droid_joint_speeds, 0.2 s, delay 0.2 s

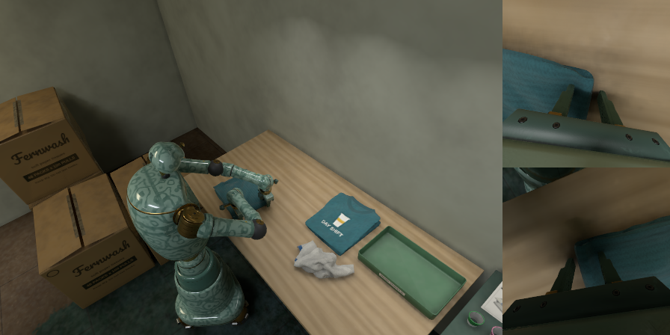R joints 64 21 -93 108 83 -91 119, 346 -8 17, 1 16 -99, 5 99 16, 43. L joints 74 -14 -92 33 97 -98 -102, 533 -18 17, 1 17 -98, -5 -98 -17, 44. Torso joints 345. Base. Camera -1 -1130 1428, 30 68 -67, 85 -51 -14

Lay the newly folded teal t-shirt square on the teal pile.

[-0.03, 0.02, 0.03, 0.01, -0.06, 0.08, -0.06, 0.65, 0.00, -0.11, -0.01, -0.20, -0.01, -0.05, -0.06, 0.65, 0.000, 0.000, 0.000, 0.00]
